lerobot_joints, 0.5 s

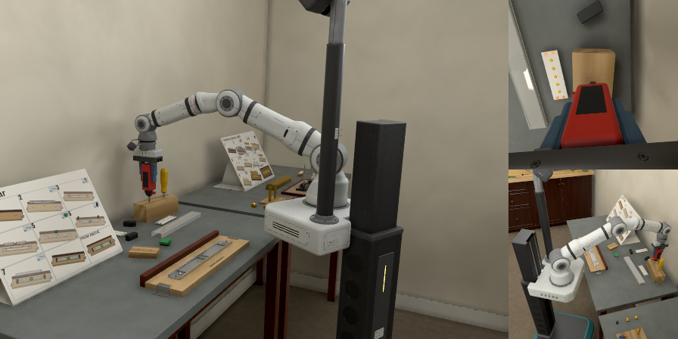R joints -33 60 51 -2 70 95, 671 382 167, 0 -3 -100, 89 47 -1, 42. Torso joints 609. Base. Camera -1022 1172 587, 77 -60 -20, -61 -79 3
{"j1.pos": -32.5, "j2.pos": 59.8, "j3.pos": 51.1, "j4.pos": -1.6, "j5.pos": 69.9, "j6.pos": 95.3, "grip.pos": 38, "t1.pos": 608.8, "forward.pos": 0.0, "left.pos": 0.0, "turn_left.pos": 0.0}

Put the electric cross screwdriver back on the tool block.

{"j1.pos": -32.5, "j2.pos": 62.7, "j3.pos": 45.7, "j4.pos": -1.9, "j5.pos": 72.2, "j6.pos": 97.9, "grip.pos": 29, "t1.pos": 608.9, "forward.pos": 0.0, "left.pos": 0.0, "turn_left.pos": 0.0}
